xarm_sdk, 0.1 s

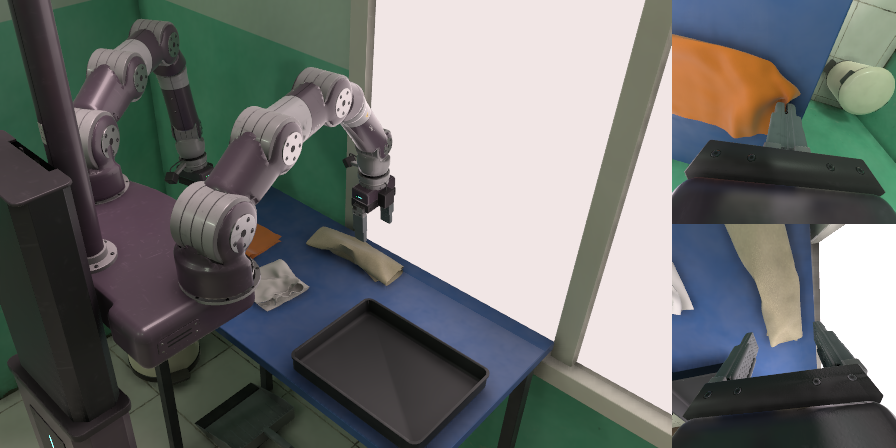R 573 -80 115, 7 0 -100, 100 1 7, 78. L 422 367 22, 1 -13 -99, -8 99 -13, 2. Base. Camera -444 -913 1041, 60 56 -58, 69 -72 1
right.set_servo_cartesian([572.9, -79.9, 114.5, 175.9, -0.1, 90.5])
right.set_gripper_position(709)
left.set_servo_cartesian([421.8, 366.8, 22.5, -172.5, 0.1, -175.1])
left.set_gripper_position(21)
base.move(0.0, 0.0, 0.0)

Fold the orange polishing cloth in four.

left.set_servo_cartesian([421.8, 364.5, 26.9, -175.4, 0.1, -175.1])
left.set_gripper_position(49)
base.move(0.0, 0.1, 0.0)
